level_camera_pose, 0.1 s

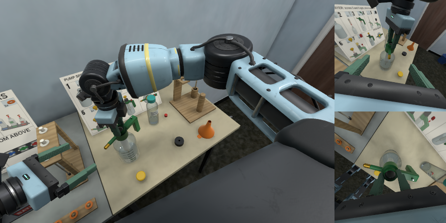R -172 419 305, 1 100 -1, 3 1 100, 35. L -251 384 178, 49 41 77, 85 -1 -53, 110. Base. Head -24 47. Camera 1385, 0 74 68, 100 0 0
R457605326501600499503501600035 L437596295549541577585499447110 B500500500 E500500

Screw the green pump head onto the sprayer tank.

R457606327500600501545499589025
